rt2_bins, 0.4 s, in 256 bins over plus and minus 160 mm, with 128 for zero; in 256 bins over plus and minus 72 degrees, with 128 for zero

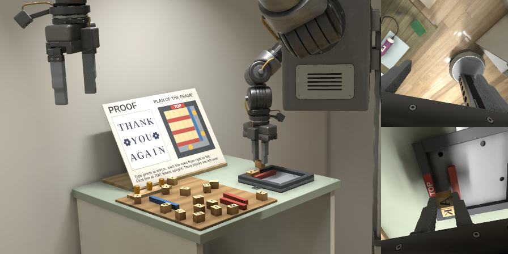R 296 -535 69, 1 0 -100, -85 53 -1, 27. L 461 469 456, 0 0 -100, 0 -100 0, 110. Camera -31 1496 621, 26 -94 -21, -97 -26 -4

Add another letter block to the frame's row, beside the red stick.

0 128 129 125 128 128 127 255 128 128 128 128 128 128 0
